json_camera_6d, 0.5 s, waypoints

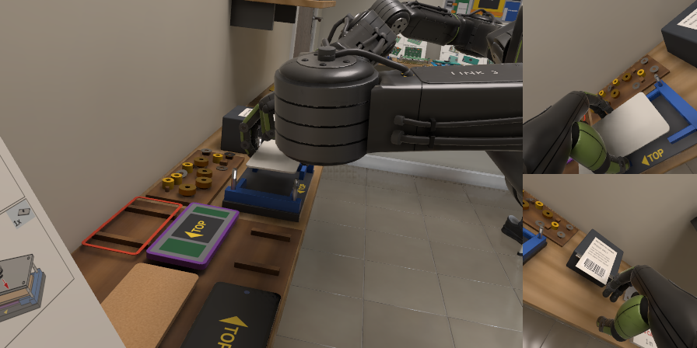R 135 -149 1053, -10 94 34, -96 -17 21, 30, tips 15 24 125, 24 69 126, 6 69 126, -10 40 66, -21 39 59. L 28 -35 790, -13 93 35, 97 19 -15, 71, tips 15 -3 125, 24 -89 125, 7 -89 125, -10 -42 56, -22 -41 51. Base. Camera 327, 10 -93 -35
{"right": {"position": [0.135, -0.149, 1.053], "rotation": [-0.255, 0.304, -0.918, -0.962, -0.174, 0.210], "gripper": 0.030, "thumb": [0.015, 0.024, 0.125], "index": [0.024, 0.069, 0.126], "middle": [0.006, 0.069, 0.126], "ring": [-0.010, 0.040, 0.066], "little": [-0.021, 0.039, 0.059]}, "left": {"position": [0.028, -0.035, 0.790], "rotation": [0.211, -0.321, 0.923, 0.969, 0.191, -0.155], "gripper": 0.071, "thumb": [0.015, -0.003, 0.125], "index": [0.024, -0.089, 0.125], "middle": [0.007, -0.089, 0.125], "ring": [-0.010, -0.042, 0.056], "little": [-0.022, -0.041, 0.051]}, "base": [0.000, 0.000, 0.000]}

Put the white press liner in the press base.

{"right": {"position": [0.144, -0.167, 1.083], "rotation": [0.049, 0.357, -0.933, -0.995, -0.068, -0.078], "gripper": 0.030, "thumb": [0.015, 0.024, 0.125], "index": [0.024, 0.069, 0.126], "middle": [0.006, 0.070, 0.126], "ring": [-0.010, 0.040, 0.065], "little": [-0.021, 0.039, 0.059]}, "left": {"position": [0.025, -0.016, 0.829], "rotation": [0.211, -0.325, 0.922, 0.969, 0.195, -0.154], "gripper": 0.056, "thumb": [0.015, -0.013, 0.125], "index": [0.024, -0.084, 0.126], "middle": [0.006, -0.083, 0.125], "ring": [-0.010, -0.043, 0.056], "little": [-0.021, -0.041, 0.052]}, "base": [0.000, 0.000, 0.000]}
